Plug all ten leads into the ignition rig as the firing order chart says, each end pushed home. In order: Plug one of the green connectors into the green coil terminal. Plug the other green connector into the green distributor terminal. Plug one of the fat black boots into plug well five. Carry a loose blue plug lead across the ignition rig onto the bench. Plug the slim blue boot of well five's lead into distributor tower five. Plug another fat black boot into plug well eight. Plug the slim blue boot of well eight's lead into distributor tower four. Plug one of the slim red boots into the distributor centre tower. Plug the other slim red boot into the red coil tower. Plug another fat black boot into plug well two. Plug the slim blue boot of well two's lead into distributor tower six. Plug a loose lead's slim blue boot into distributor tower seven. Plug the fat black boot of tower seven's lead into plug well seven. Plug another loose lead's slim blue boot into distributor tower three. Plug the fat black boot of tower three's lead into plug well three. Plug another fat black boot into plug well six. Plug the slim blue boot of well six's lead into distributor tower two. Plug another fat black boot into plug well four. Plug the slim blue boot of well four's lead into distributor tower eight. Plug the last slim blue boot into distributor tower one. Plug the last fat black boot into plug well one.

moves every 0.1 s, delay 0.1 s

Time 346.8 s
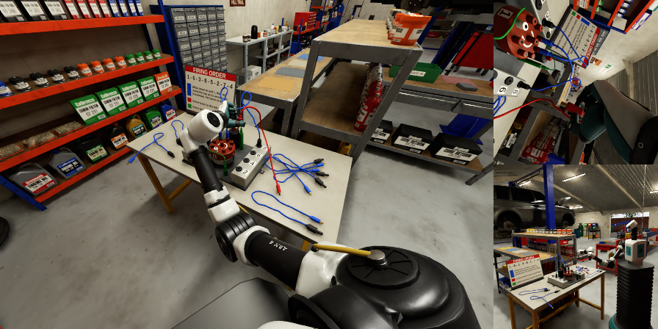C543 R496585404579534551446498584004t517532607i519557607m506546562r490543555l478542551e497610300 E470542

R470532532503485498500
R468532532504485498500
R468530530504485497500
R471533528504485497500
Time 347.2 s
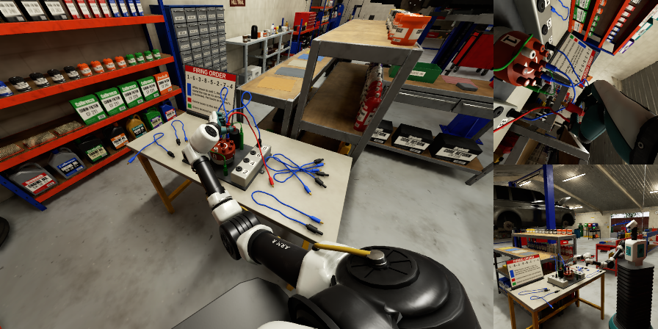C543 R483599418568529567430497572004t517532607i519557607m506546562r490543555l478542551e499609303 E470542

R476535526503486498500
R487533519502490499500
R497524511
R502513504500498500500
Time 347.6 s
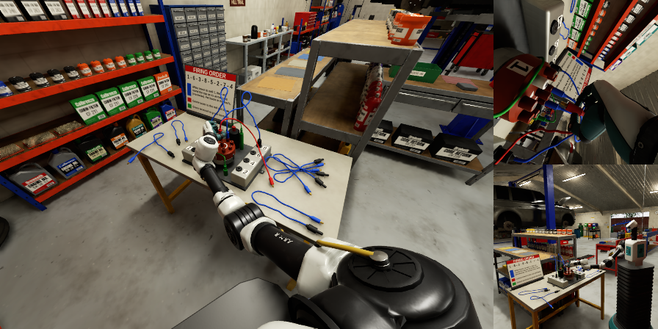C543 R474613428558525578420497560004t517532607i519557607m506546562r490543555l478542551e503607307 E470542

R501503501t502521488i505478483
R500498499500499500500t502516491i504481486m500500499
Rt501512494i503484490r500501499l500501499
Rt501509496i503487492
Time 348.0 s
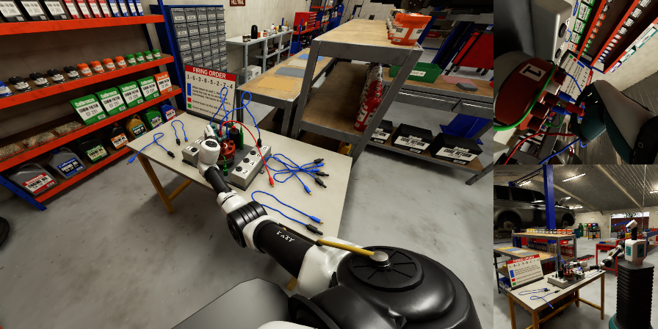C543 R475616429557525579419497559004t518532607i519557607m506546562r490543555l478542551e503607308 E470542

R500498500502500498500
R500499502504500496500m500500501l500499501
R500501502504500496500
R500501501502500497500t500510494r500499501
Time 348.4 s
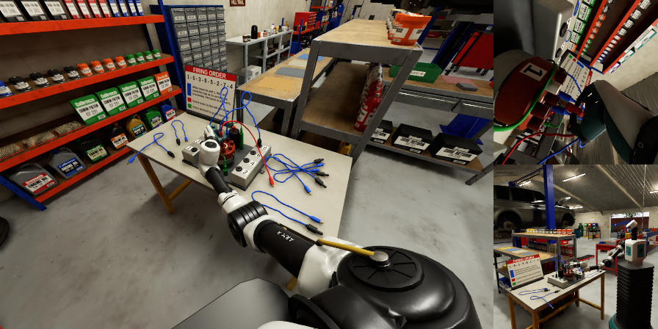C543 R475616430557520579419498559004t518531608i518557607m506546562r490544555l478542550e504607309 E470542

R499501499
R499501498
R500502498
R500502498
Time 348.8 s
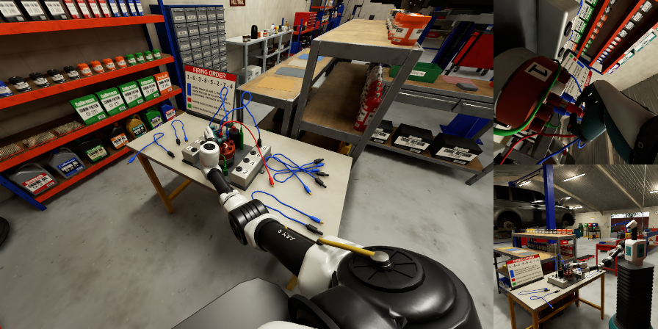C543 R475617430558519579419499559004t518532608i518557607m506546562r490543556l478542551e504607309 E470542

R500502498
Rt501513493i504485491
Rt501516491i504483489
Rt501518489i504481487
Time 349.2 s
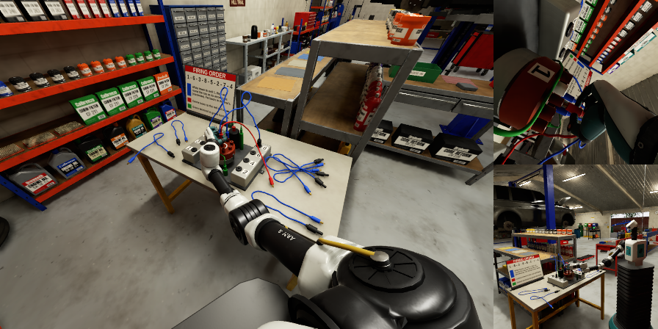C543 R475618430558519579419499559004t518532608i518557607m506546562r490543556l478542551e504607309 E470542

Rt502520488i505479485
Rt503523485i506477482
R500500498496499503500
R500500499491498506500
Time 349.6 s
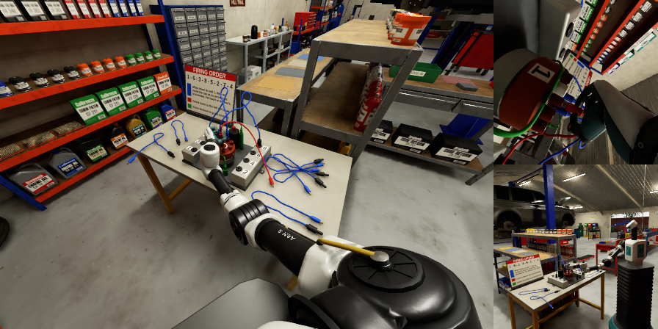C543 R475618430558519579419499559004t518532607i519557607m506546562r490543556l478542551e504607309 E470542

R500501498488498508500
R499501498488498508500
R499501498488498508500
R499502497489497507500
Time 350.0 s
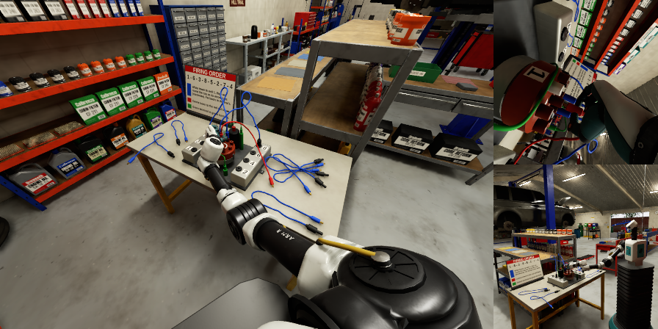C543 R475619431552537577418498557003t517533607i519557607m506546562r490543556l478542551e502605310 E470542

R499506496493495506500
R500510495497494504500
R501511495500493503500
R501515494500492503500
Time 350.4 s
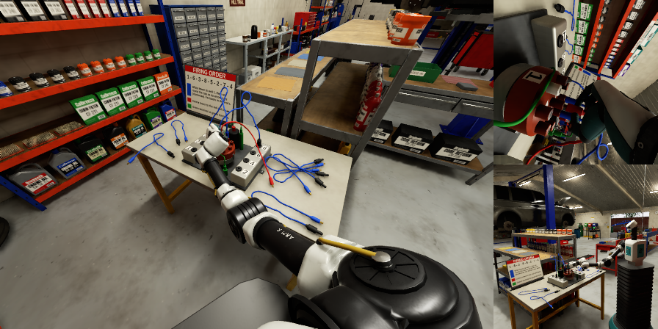C543 R475620430544546578414496551003t516533607i518557608m506546562r490543556l478542551e504607309 E470542

R501517495500490502500
R501519496498489500500
R501515497498489499500t505523484i505477483
R501513497498490499500
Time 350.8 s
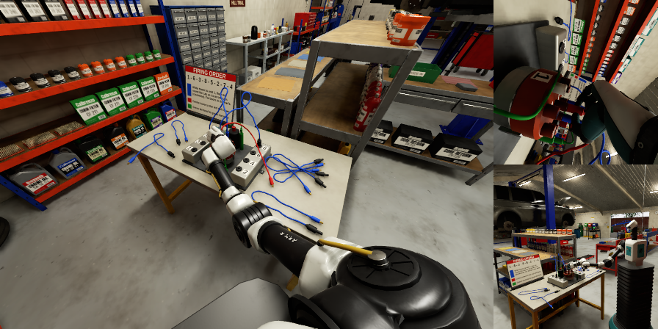C543 R474622431531545584408492538003t515534606i518558608m506546562r490543556l478542551e508610309 E470542

R500509497497493498500t505521486
R499505498497497497500
R499501498497499495500
R498498499498499495500
